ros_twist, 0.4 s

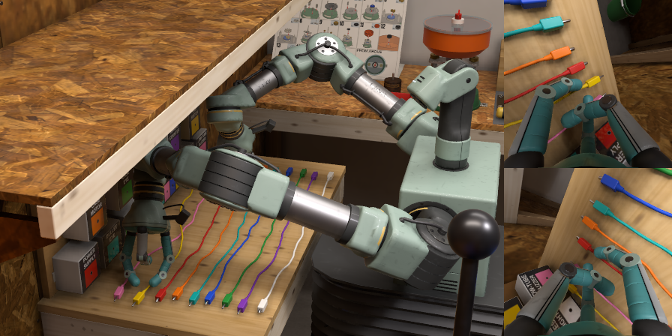R 530 -245 42, 1 -59 -81, -2 81 -59, 29, tips 0 28 102, 17 10 147, -17 10 147. L 554 293 31, -13 57 -81, -19 79 58, 28, tips 0 -28 102, 17 -9 147, -17 -9 147. Base. Camera -33 1433 846, 28 -86 -42, -95 -30 -1

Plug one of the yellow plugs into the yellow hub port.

right_twist: {linear: {x: 0.000, y: 0.000, z: 0.000}, angular: {x: 0.00, y: 0.00, z: 0.00}}
right_gripper: {position: 0.028}
right_thumb: {thumb_x: 0.000, thumb_y: 0.000, thumb_z: 0.000}
right_index: {index_x: 0.000, index_y: 0.000, index_z: 0.000}
right_middle: {middle_x: 0.000, middle_y: 0.000, middle_z: 0.000}
left_twist: {linear: {x: -0.003, y: 0.011, z: -0.022}, angular: {x: 0.00, y: 0.00, z: 0.01}}
left_gripper: {position: 0.028}
left_thumb: {thumb_x: 0.000, thumb_y: 0.000, thumb_z: 0.000}
left_index: {index_x: 0.000, index_y: 0.000, index_z: 0.000}
left_middle: {middle_x: 0.000, middle_y: 0.000, middle_z: 0.000}
cmd_vel: {linear: {x: 0.000, y: 0.000}, angular: {z: 0.000}}
